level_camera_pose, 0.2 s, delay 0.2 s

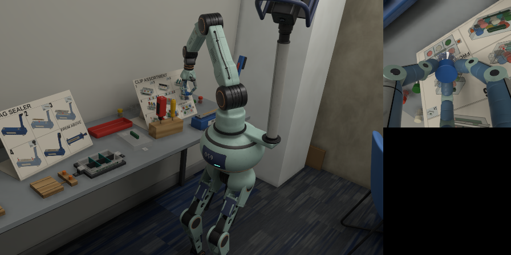R 33 755 2090, 1 100 2, -97 0 24, 24, tips 0 -21 146, 17 10 146, -17 10 146. Base. Camera 920, 4 43 90, 100 -8 0
R508689773501600502403500524024t500500500i500500500m500500500 B500500500

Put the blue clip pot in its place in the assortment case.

R486684753500600500400500508010t500516493i479488488m519489489
